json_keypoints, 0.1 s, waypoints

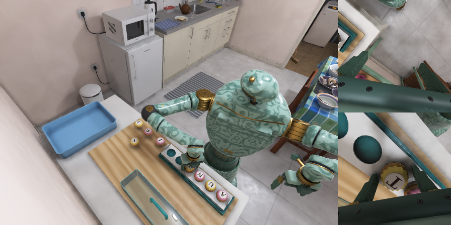R 390 -184 872, 0 1 -100, -59 81 0, 72. L 381 243 1023, 0 0 -100, -21 98 0, 110. Base. Camera 860 -144 1770, -64 -25 -72, -41 91 5
{"right": {"points": [389.6, -184.6, 991.8, 417.4, -220.8, 871.6, 362.7, -146.4, 872.0]}, "left": {"points": [381.4, 242.7, 1143.1, 368.0, 306.4, 1023.2, 394.7, 179.2, 1023.0]}, "base": [0.0, 0.0, 0.000]}

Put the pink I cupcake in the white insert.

{"right": {"points": [389.6, -184.6, 1021.8, 417.4, -220.8, 901.6, 362.7, -146.4, 902.0]}, "left": {"points": [381.1, 242.6, 1142.6, 368.9, 306.5, 1022.6, 394.7, 179.1, 1022.5]}, "base": [-0.1, 0.2, 0.000]}
